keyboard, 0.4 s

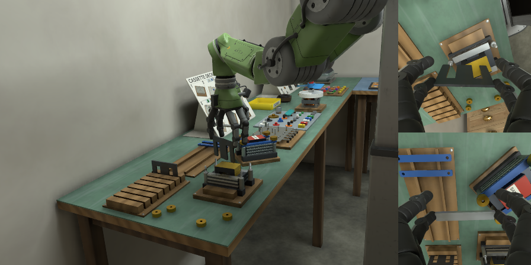R 87 336 1242, 0 100 0, 87 0 -49, 91, tips 18 -54 146, 18 53 146, -18 54 147, -18 -54 147. L 62 312 988, -1 100 -1, 55 0 -83, 90, tips 18 53 146, 18 -53 147, -18 -54 147, -18 54 147. Base. Camera 464, -2 28 96, 100 7 0

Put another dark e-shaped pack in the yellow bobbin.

R> middle 0 -1 0 L> d15 w2 q23 middle 0 2 0
